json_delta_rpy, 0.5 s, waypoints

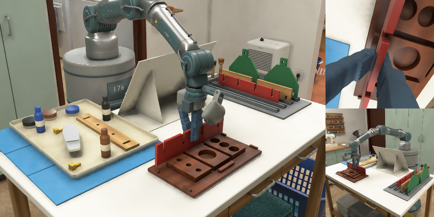R 764 -171 933, 0 -2 -100, 100 1 -1, 8. Base. Camera 1470 -979 1513, -66 63 -41, 69 72 -1

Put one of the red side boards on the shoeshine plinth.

{"arm": {"position": {"x": 0.0, "y": 2.0, "z": -9.1}, "rotation": {"roll": 0.2, "pitch": -0.2, "yaw": 0.0}, "grip": 0.00}, "base": {"forward": 0.1, "left": -0.2, "turn_left": 0.0}}
